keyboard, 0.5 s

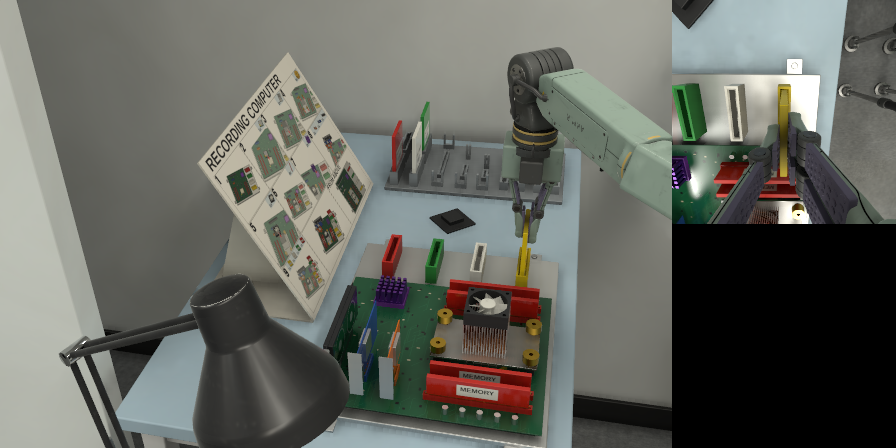R 254 702 1064, -1 100 0, 97 1 -25, 6. Base. Camera 809, -3 54 84, 100 5 0

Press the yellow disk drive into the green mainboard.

> z12
